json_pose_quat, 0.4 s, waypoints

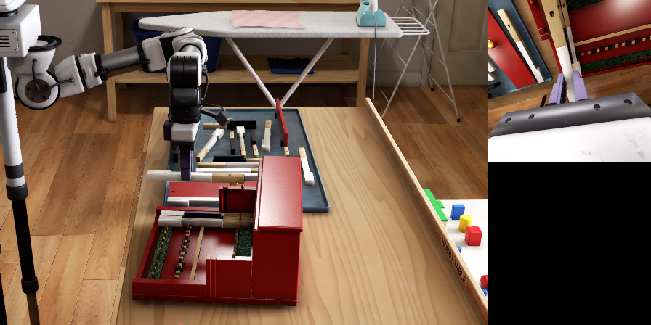R 610 -321 148, 0 0 -100, -10 -100 0, 15. Base. Camera 654 -1842 843, 5 91 -40, 100 -5 1
{"arm": {"position": [0.610, -0.321, 0.148], "rotation": [0.000, -0.999, 0.049, -0.001], "gripper": 0.015}, "base": [0.000, 0.000, 0.000]}

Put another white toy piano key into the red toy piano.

{"arm": {"position": [0.618, -0.362, 0.103], "rotation": [0.000, -1.000, 0.011, -0.003], "gripper": 0.008}}
